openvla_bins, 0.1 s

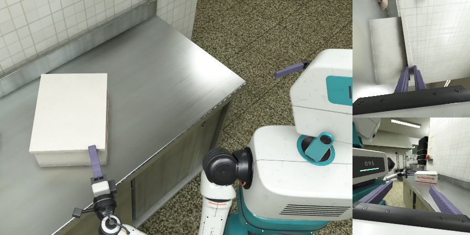R 404 -112 1240, -92 31 -24, -40 -68 62, 128. L -275 111 1148, -31 -82 48, 8 -53 -85, 16. Camera 2042, 9 -59 -81

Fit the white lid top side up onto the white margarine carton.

128 128 128 128 128 128 255 128 129 129 128 128 128 23
